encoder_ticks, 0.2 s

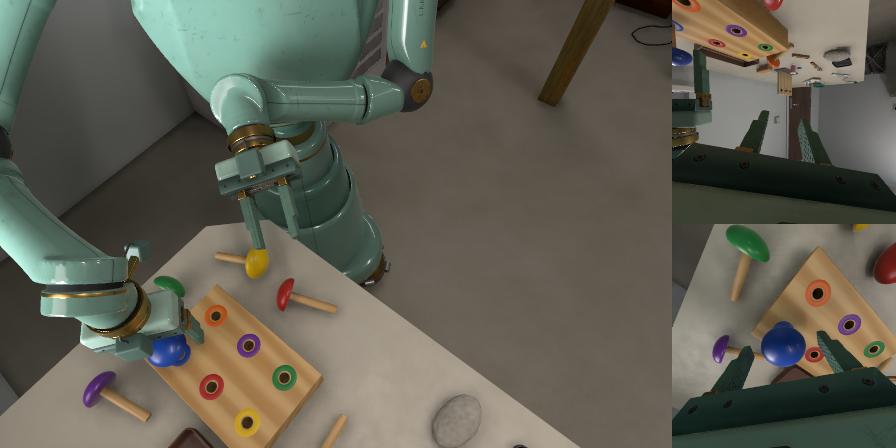R joints 51 40 -56 89 92 -109 75, 493 -264 906, 5 -1 -100, 1 100 0, 88. L joints 29 -1 -76 105 -8 -114 94, 420 -65 1011, 94 2 -33, 5 98 21, 42. Torso joints 403. Camera 714 -29 1514, -50 8 -86, 25 97 -5
2629,2504,1408,3062,3090,805,2897,88,2376,2032,1183,3243,1959,756,3114,42,403

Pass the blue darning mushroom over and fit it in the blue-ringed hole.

2683,2528,1402,3107,3177,733,2960,88,2376,2032,1183,3243,1959,756,3114,42,403
